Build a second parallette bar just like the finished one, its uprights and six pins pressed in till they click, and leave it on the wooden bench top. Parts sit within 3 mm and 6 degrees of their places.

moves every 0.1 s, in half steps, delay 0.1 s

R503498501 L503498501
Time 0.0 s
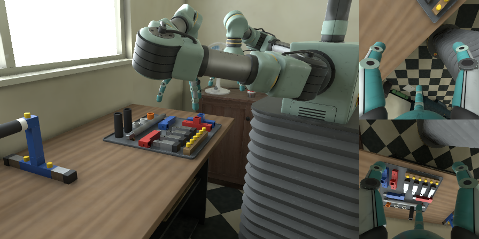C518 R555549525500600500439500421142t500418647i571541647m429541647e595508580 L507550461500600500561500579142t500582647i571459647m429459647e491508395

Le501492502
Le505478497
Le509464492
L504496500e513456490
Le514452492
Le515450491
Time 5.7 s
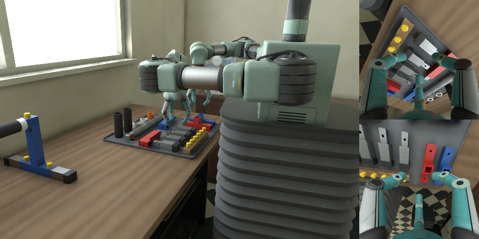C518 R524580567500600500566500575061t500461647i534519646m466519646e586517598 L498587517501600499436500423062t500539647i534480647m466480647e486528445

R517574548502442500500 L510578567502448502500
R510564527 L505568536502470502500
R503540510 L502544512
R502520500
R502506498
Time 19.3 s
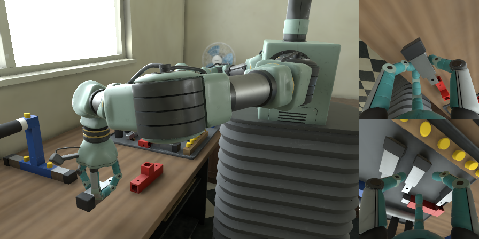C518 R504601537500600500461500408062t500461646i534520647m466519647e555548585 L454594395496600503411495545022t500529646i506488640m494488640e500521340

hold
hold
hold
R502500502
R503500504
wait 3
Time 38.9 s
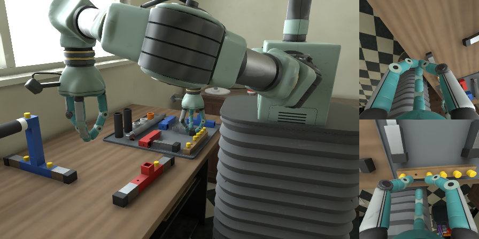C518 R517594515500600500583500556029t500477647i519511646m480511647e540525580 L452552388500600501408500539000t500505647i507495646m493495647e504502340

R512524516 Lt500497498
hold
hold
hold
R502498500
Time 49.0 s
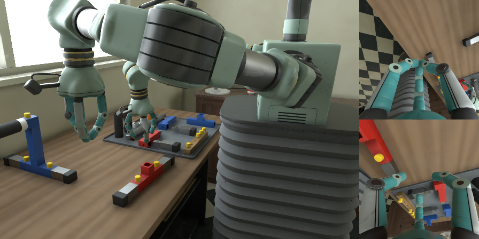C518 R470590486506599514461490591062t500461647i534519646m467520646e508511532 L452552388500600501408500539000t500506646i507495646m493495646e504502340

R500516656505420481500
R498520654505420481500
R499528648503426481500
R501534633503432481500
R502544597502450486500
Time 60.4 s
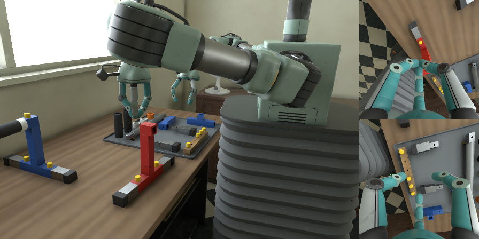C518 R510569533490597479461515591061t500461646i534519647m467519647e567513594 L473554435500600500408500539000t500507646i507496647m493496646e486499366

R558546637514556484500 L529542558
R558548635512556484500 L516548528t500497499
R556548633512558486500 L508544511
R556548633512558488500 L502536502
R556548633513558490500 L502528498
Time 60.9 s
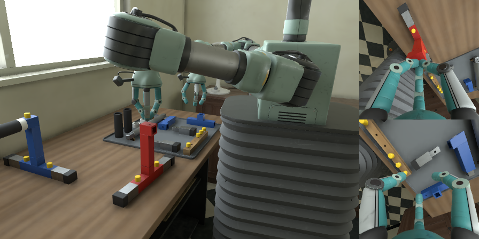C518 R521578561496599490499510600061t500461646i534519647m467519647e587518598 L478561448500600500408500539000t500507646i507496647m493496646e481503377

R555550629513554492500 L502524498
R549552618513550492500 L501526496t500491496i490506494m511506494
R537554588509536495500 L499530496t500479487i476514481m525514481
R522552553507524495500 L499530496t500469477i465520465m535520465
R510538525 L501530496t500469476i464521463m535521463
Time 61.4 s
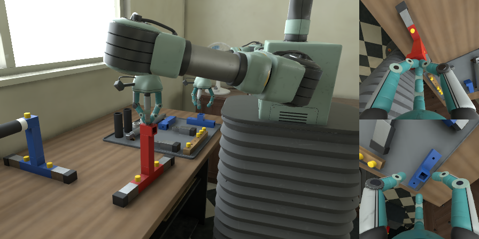C518 R531588586499600498534502594061t500461646i534519647m467519647e600522598 L478563448499600501408499539000t500506646i506496646m494496646e481505377

Li465521464m535521464
hold
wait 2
Lt500469478
hold
R497498496
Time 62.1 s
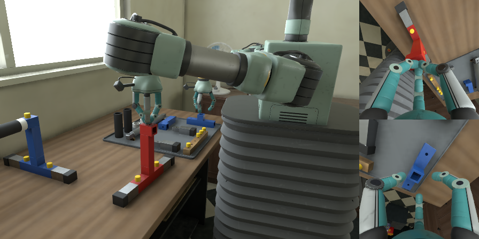C518 R533594589501600500539500592061t500461646i534519647m467519647e601523598 L478563448499600501408498539000t500503645i505495645m495495645e481505377

R495498497 Lt500470477
R495496497
R495496497
hold
hold
hold
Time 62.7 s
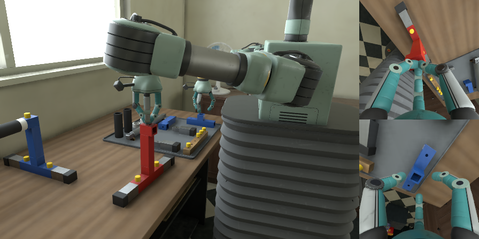C518 R532594589501600500539500592061t500461646i534519647m467519647e600523598 L478563448499600501408498539000t500503645i505495645m495495645e481505377

L505510493497506496500
L507492493497510496500
L507476493499512496500
L507464495500512498500
R504496497500500502500 L505464495i465522464m535522464
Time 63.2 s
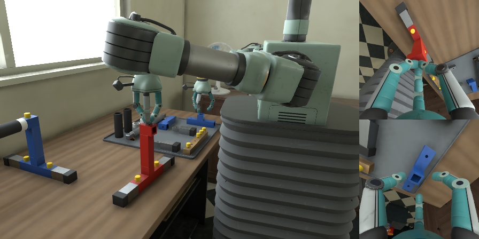C518 R531594589501600500539499592061t500461646i534519647m467519647e600523598 L478562448501600500410500543000t500503645i505495645m495495645e481504377

hold
hold
hold
hold
hold
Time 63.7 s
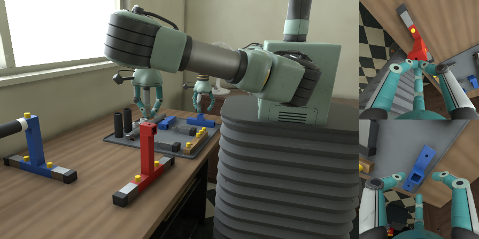C518 R532594589500600500539500592061t500461646i534519647m467519647e601523598 L479559447500600500411500546000t500503645i505495645m495495645e482501377

Lt500475482i470519472m530519472
L503498495t500480487i476515480m524515480
L501498494t500487491i483511487m517511487
Lt500493496i490506494m509506494
Lt500499499i498501499m502501499
Lt500499499i498501499m502501499
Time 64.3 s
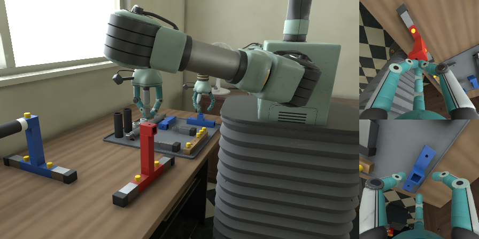C518 R532594589500600500539500592061t500461646i534519647m467519647e601523598 L478559447500600500411500546000t500505646i506495646m494495646e482501377

hold
hold
R502518498 Lt500499499i498501499m501501499
R504540497 Lt500510501i508495501m492495501
R504564497 Lt500524501i520488501m480488501
R502574498e476510501 L501504496t500528500i524486501m476486501
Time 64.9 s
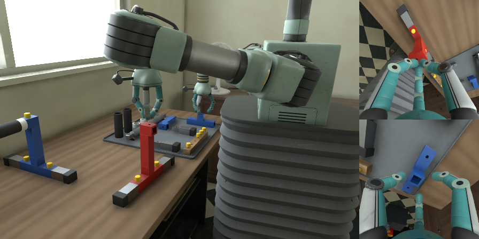C518 R532597589500600500539500592061t500461646i534519647m467519647e601524598 L478559447500600500411500546010t500512647i510492647m489492646e482501376

R502570498e476508501 L501524496t500521499i518490500m482490500
R501560496 L499546494500498500500t500510499
R504538497 L499560494t500503500i504499499m497499499
L501560496
R502504498 L502544498t500499500i500501500m500501500
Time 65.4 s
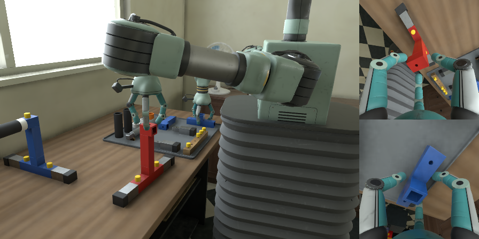C518 R532610589500600500539500592061t500461646i534519647m467519647e597526599 L478566446501600500411501545058t500537646i532481647m469481647e481505376

hold
Li499501500m500501500
hold
hold
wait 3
R504498497
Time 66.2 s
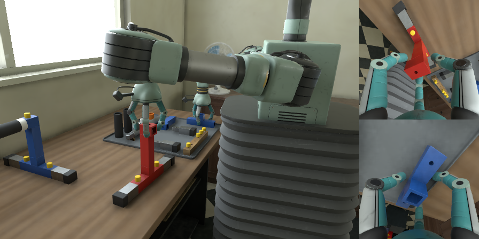C518 R532610589500600500539500592061t500461646i534519647m467519647e597526599 L478570447500600500411500545057t500537646i531482647m468482647e480508376

hold
hold
Rt500508500i493496500m507496500 Lt500493500i493504500m507504500
R502496498t500511500i490494500m510494500 Lt500489500i490506500m510506500
Rt500511500i489494500m510494500 Lt500489500i490506500m510506500
Rt500505501i496498500m504498500 Lt500498500i496503499m504502499
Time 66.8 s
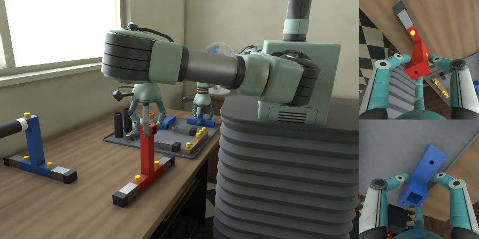C518 R532610589500600500539500592045t500469646i527515647m474515647e598526599 L478570447500600500411500545041t500528646i524486647m475486647e480508376

Rt500508497i490494495m510494495 Lt500489495i484509492m516509492
Rt500521490i476485485m524485485 Lt500477489i471517481m530517481
Rt500532482i466478474m534478474 Lt500470483i463521471m538521471
Rt500532482i474479480m526479480 Lt500477488i469516479m532517479
Rt500535482i479480482m521480482 L503494495t500482491i474512485m527515484
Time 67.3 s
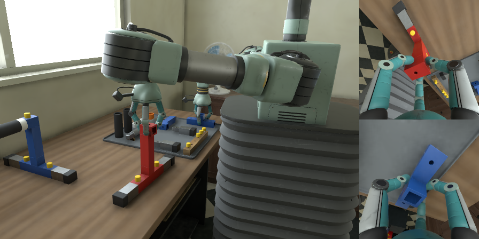C518 R532610589500600500539500592022t500471646i506513639m494512639e598526599 L478571447501600500411500545030t500522645i520490645m479489645e480509376

Ri481480484m519480484 L503492495
Rt500534482m519480483 L502488498
R502492498 L502480498
R502486498i481479481m519479481 L497466494500496500500t500480490i471513482m529516481
R502474498 L490450485500488500500t500477488i468515479m533518478
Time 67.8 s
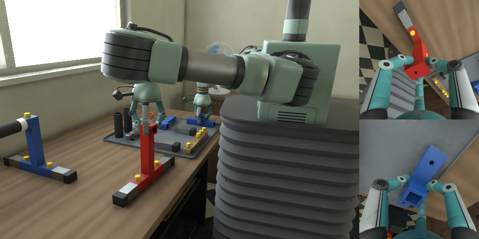C518 R532610589500600500539500592022t500471646i506513640m494513640e598526599 L478570447501600500411501545030t500523645i520490645m479489645e480508376

R501448496 L473448468500470500500t500475486i465516475m536519474
R501410494 L452456446502446502500t500473485i464517473m537520472
R493390477500508500500 L433472425500426502500
R480394446500518500500 L419484413500412502500t500474485
R465422412500530500500 L414490405500406500500
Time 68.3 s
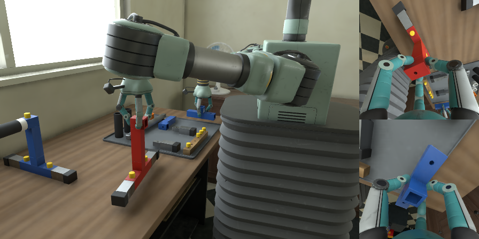C518 R532597587500600500541500591022t500471646i505513640m494513640e600524598 L470563439500600501401500517030t500522644i520490645m479488645e483505370

R451456384500538500500 L410494406500404500500
R444480367500544500500e390488494 L410494406500404500500
R441492359500546500500e373490488 L412494406498404500500
R441496355500548502500 L411492404498404502500
R441496355500550502500 L413492403498404502500
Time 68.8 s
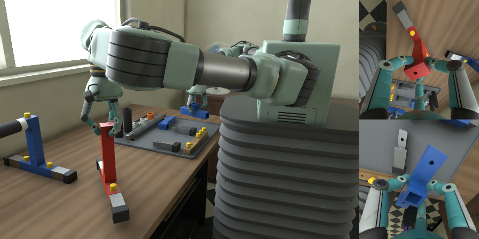C518 R521591565500600501563499578022t500471646i505513640m494513640e585521598 L452563421501600500411501454030t500522644i520490645m479488645e487508360

R442496353498550502500 L416492407500406502500i463516473
R444498352498550502500 L421494412500410502500
R444498352498550502500 L435504429500426502500
R444498352498550502500 L457524452498448500500m538519471
R446498352498550502500 L476534473498472500500
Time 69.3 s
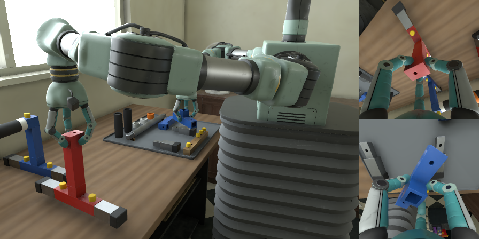C518 R509591536499600501585500552022t500471646i505513640m494513640e557523591 L436564404500600501453501412030t500521644i519489645m478489645e489510357

R448498352498548502500 L490534489
R450498352498548502500t500533483i481479480m520479480 L499522496500496502500
R454498351498548502500
R456498351498550502500 L504500499
R458496350498550502500
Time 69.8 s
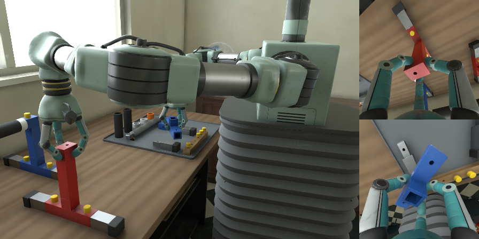C518 R498591507499600501598501522022t500471646i506513640m494513640e531528572 L433570401500600500461500408030t500521644i519489645m478489645e488514356

R460498350498550502500
R460498350499548504500 L505492503
R460498350498548502500
R460498350498548502500
R462496350498548502500 Lt500475486m539518471
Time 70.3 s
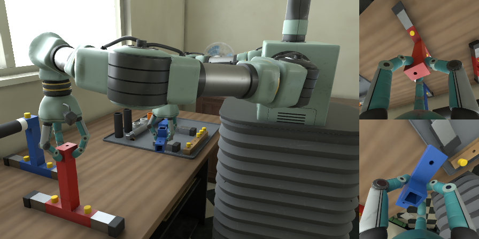C518 R489592477498600501599502489022t500471646i506513640m494513640e513532546 L433570401500600500461500408030t500521644i519489645m478489645e488514356

R462498352499548504500
R466512363499544504500
R471540383498538502500
R480568416498528502500
R489592453
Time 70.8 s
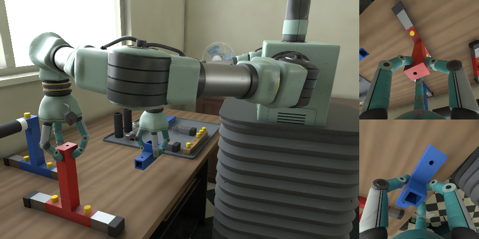C518 R481595450498600502591503460022t500471646i505513640m494513640e505536518 L433570401500600500461500408030t500521644i520489645m479488645e488514356

R497592482
R501576496 Lt500476487i463516473m540519470
R504548499
R504524499
hold
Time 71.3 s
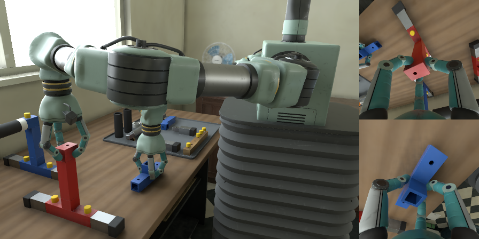C518 R480611446497600501589503455022t500471646i506513640m494513640e507547511 L433570401500600500460500408030t500521644i520489645m479488645e488514356

hold
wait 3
L505492503
L505492505
Lt500477487i462516472m540518469
Rt500533484i480479479m521479479 L505492505
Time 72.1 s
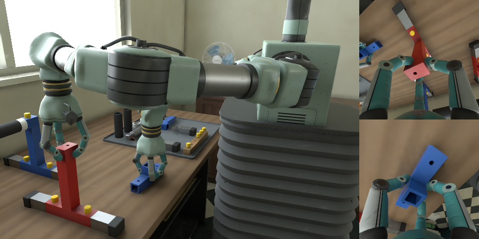C518 R480612446497600501589503455022t500471646i505513640m494512640e507548511 L433570401500600500460500408030t500521644i520489645m479488645e488514356

hold
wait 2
R504498499t500523491i485487488m515487488 L504494501t500484493i474512485m529514483
R504496497t500506499i496496498m504496498 L504492501t500496498i493503497m508503497
Rt500499500i501500500m499500500 Lt500501500i501500500m499500500
Rt500498499i502501500m498501500 Lt500502500i501499500m499499500
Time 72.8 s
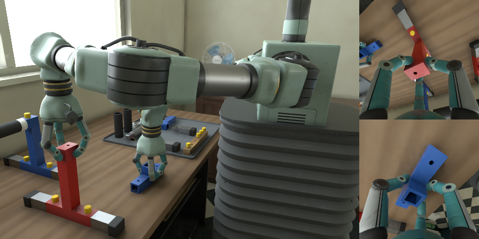C518 R480611446497600501589503455022t500470647i506513640m494513640e507548511 L433570402500600500460500408031t500522645i520489645m478488646e488514356

Rt500498499i503502500m497502500 Lt500503500i502498500m498499500
R504492499t500496499i507503501m493503501 L504492501t500505500i505497500m497497500
R504472501t500489500i520507504m481506504 L504472501t500513501i512492501m490493500
R504444501i521505505m480505505 L505448503t500513501i510494501
R505414507500504500500t500496500i517503504m483504504e489452508 L510432513t500509501
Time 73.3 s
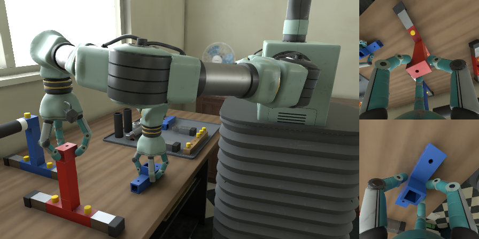C518 R481611445497600501589503455038t500462646i515516642m485516642e507547510 L433569402499600500460500408046t500530645i527485646m472484646e488513357

R509396517500508500500t500502500i510501502m490502502e491446520 L518430530i503498500
R519408548500520500500m494501501e495454547 L537448559
R526434581498532500500i503501501e504474580 L552468592
R532464613498544498500e516496611 L563486614
R537482630498550498500e529514627 L569496627
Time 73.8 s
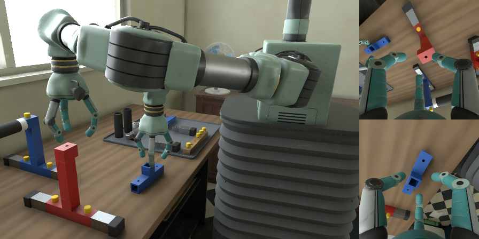C518 R482595450497600501585503448062t500460646i533520646m467520646e505538517 L437558409499600500460500408063t500539646i534480646m465480646e487507359

R540492638498554498500 L573506631
R540496640498556498500 L575516631
R543496641500558498500 L575528629
R541496642500558498500 L573536627
R541496642500556498500 L573544627
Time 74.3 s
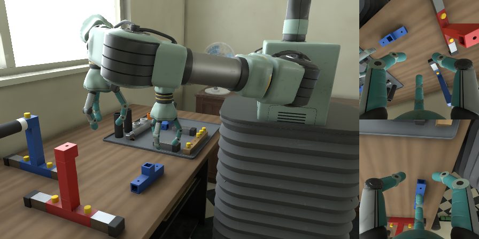C518 R489593477498600500561501421063t500460646i534520647m466520646e513541543 L451560434499600500460499408063t500539646i534480646m465480646e482509371

R541496642500556498500 L571548627
R543496641500556498500 L571550627
R543498641500558498500 L571550625
R543498641500558498500 L573550625
R541498642500558500500 L570550623
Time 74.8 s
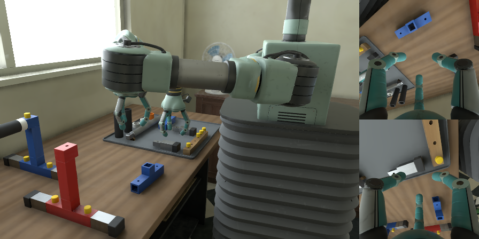C518 R497592504499600500527500404063t500460646i534520647m466520646e528544567 L464570459499600500460500408063t500539646i534480646m465480646e476516390

R541496642500556500500 L570552623
R540496640500556500500 L570552623
R540496640500556498500 L570550623
R540498638500556498500 L570550623500498500500
R536514626502552498500 L568550623
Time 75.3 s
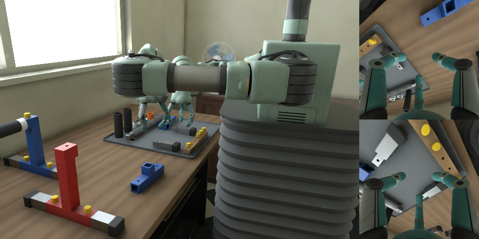C518 R505592532499600500488499401063t500460646i534520647m466520646e551543585 L478580483500600500460500408063t500539646i534480646m465480646e476524413

R532532609502544498500 L568554620
R523546573502530500500 L562562610502500500500
R514548540500518500500 L556574593
R508534515 L540574565
R503518504 L523566535
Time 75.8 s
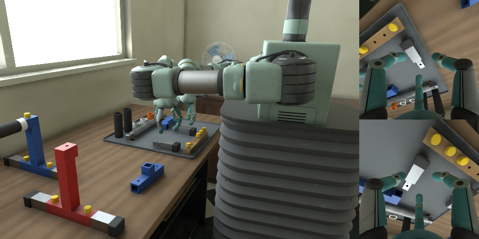C518 R510598552500600500461500408063t500460646i534520647m466520646e568544592 L490592507500600499461499408063t500539646i534480646m465480646e483533437

L510542515
hold
hold
L502500498
hold
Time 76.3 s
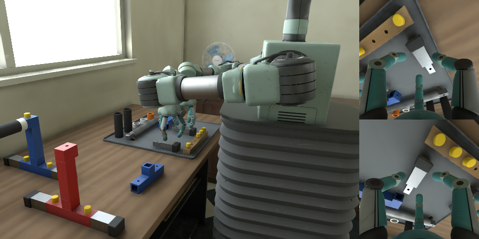C518 R511601553500600499460500408063t500460646i534520647m466520646e569546592 L493601512500600500461500408063t500539646i534480646m465480646e486539442

hold
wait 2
L501498494
L499498492
hold
hold
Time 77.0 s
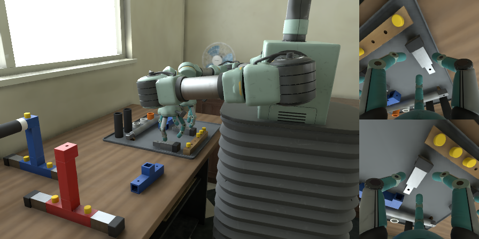C518 R511601553500600499460500408063t500460646i534520647m466520646e569546592 L493601511500600500461500408063t500539646i534480646m465480646e485539441

hold
R502500498 L502500498
R501516496 L504516497
R501536496502498500500 L504536497500502500500
R501548496 L504548497
R502548498 L502548498
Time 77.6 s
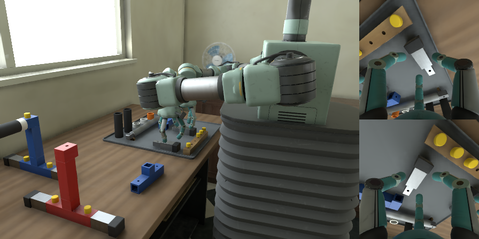C518 R511603553500600499460500408063t500460646i534520647m466520646e569547592 L493603511500600500461500408063t500539646i534480646m465480646e486540441

R502534498 L502534498
hold
hold
hold
hold
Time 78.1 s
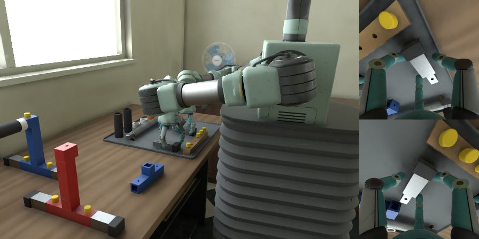C518 R511610553500600500461500408063t500460646i534520647m466520646e569550591 L493610511500600500460500408063t500539646i534480646m465480646e487545441

Rt500503501i496497500m503498501 Lt500497500i497502500m503502500
Rt500511501i490493500m510494501 Lt500489500i490506500m510506500
Rt500512500i490493500m510494500 Lt500489500i490506500
Rt500513500i501500500m511493500 Lt500489500i490506500m510506500
Rt500508497i489494496m510494496 Lt500495498i494505497m506503498
Rt500520490i473483485m523485486 Lt500482493i479514489m520512490
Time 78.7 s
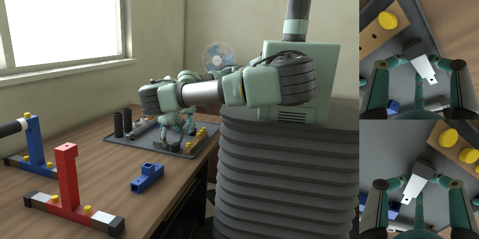C518 R510610553500600500461500408045t500469648i527516647m476515647e569550591 L493610511500600500460500408045t500531647i526483647m474485647e487545441

Rt500531482i461475472m533478474 Lt500471485i467521477m532520478
Rt500531483i471481478m529478476 Lt500469483i470519478m531522476
Rt500537480i483480486m518480485 Lt500463480i479521483m522521483
Rt500535482i483480485m519480484 L502496498t500463479i487522488m513520489
Rm519480483 Lt500465481i488523487m512522488
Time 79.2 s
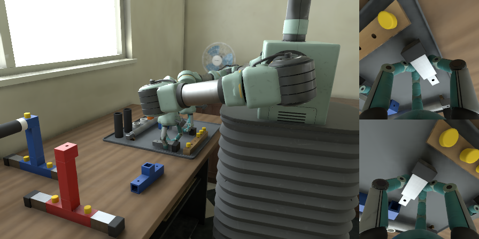C518 R510610553500600500461500408022t500471646i505513639m494513639e569550591 L493610511500600500460500408022t500529646i505487639m494487639e487545441

Ri482480483 Li488524486
Rt500534482i483480483 L502492498
Rt500533483i483480484m518480483 L502484498i490525487m510522488
Ri484481484m517481483 L502472498
Ri484481485m517481484 L502440498i492525488m509522489
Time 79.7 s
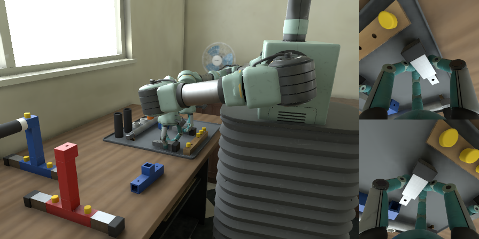C518 R510610553500600500461500408022t500471646i505513640m494513640e569550591 L493610511500600500460500408022t500529646i505487640m494488640e487544441

Rt500532484 L499408494500502500500i493526488m508522489
R502494498 L494394475500510500500t500465481i494526488m507522490
R502490498 L487402451500522500500
R502482498 L476432417500538502500i495526489m505522491
R501468496i485481485 L466464390500550502500
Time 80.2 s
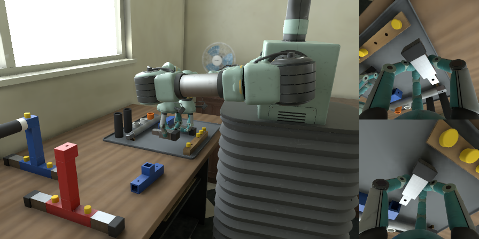C518 R511610553500600500461500408022t500471646i505513640m494513640e569550591 L492595509500600500456500410022t500529646i505488640m494488640e483534438

R501434496 L461486368500560502500i496527489m504522492
R501402492500496500500 L458498361500564500500
R496394470500482500500 L457500357500566502500i498528490m502523493
R487408441500466500500 L459502356500566502500
R476440406500444502500 L459502354498566502500i499527490m500523493
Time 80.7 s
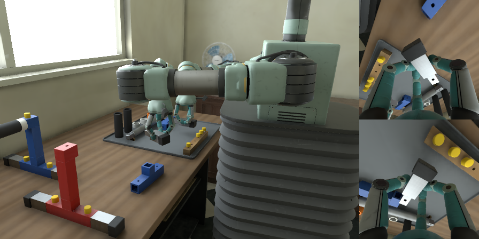C518 R510598552500600500463500407022t500471646i505513640m494513640e568544592 L484591485499600501426500433021t500530646i506489640m494489641e476528415

R468470379502428502500 L459502354498566502500
R466492361502416502500 L459502354498568502500i499526491m499523493
R467502353502410502500 L459502356498568502500
R470504349502408502500 L461502356498568502500m498524494
R474504348503410504500 L461502356498566502500i500526492
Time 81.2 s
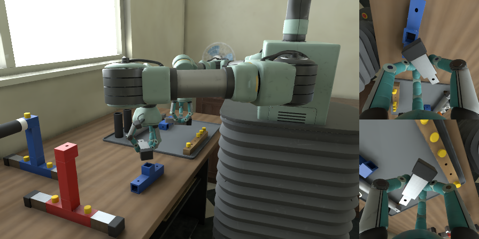C518 R504592530499600501509501400022t500471646i505513640m494513640e548542584 L475592457498600501404498473021t500530646i506489641m493489641e477524386

R478504346503410504500 L463502356498566502500
R482504347502412502500 L465502356499566504500t500465481
R486504346504412501500 L465502356499566504500i501525492m498523494
R488508350504414501500 L466506361499564504500
R491526370504424501500 L471528381496556503500
